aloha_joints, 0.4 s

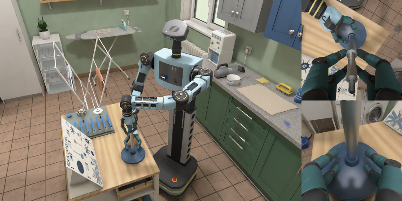R joints 7 18 -38 88 33 -23 74, 516 -11 45, 64 58 -50, 67 -74 0, 55, tips 19 -36 131, 19 36 131, -19 37 131, -19 -36 131. L joints 82 4 -81 57 78 -92 -42, 549 0 230, 0 0 -100, 8 100 0, 15, tips 19 16 130, 19 -16 130, -19 -4 130, -19 5 130. Torso joints 852. Base. Camera 1239 735 1155, -64 -52 -57, -63 78 -1
[1.424, 0.062, -1.418, 0.998, 1.370, -1.612, -0.731, 0.14, 0.019, 0.016, 0.130, 0.019, -0.016, 0.130, -0.019, -0.004, 0.130, -0.019, 0.005, 0.130, 0.126, 0.319, -0.670, 1.533, 0.584, -0.401, 1.284, 0.50, 0.019, -0.036, 0.131, 0.019, 0.036, 0.131, -0.019, 0.037, 0.131, -0.019, -0.036, 0.131, 0.852, 0.000, 0.000, 0.000]

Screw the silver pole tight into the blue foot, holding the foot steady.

[1.416, 0.059, -1.404, 0.994, 1.357, -1.619, -0.783, 0.00, 0.018, -0.005, 0.121, 0.020, 0.016, 0.112, -0.019, 0.026, 0.108, -0.019, -0.025, 0.109, 0.126, 0.319, -0.669, 1.533, 0.584, -0.401, 1.283, 0.50, 0.019, -0.036, 0.131, 0.019, 0.037, 0.131, -0.019, 0.040, 0.131, -0.019, -0.037, 0.132, 0.852, 0.000, 0.000, 0.000]
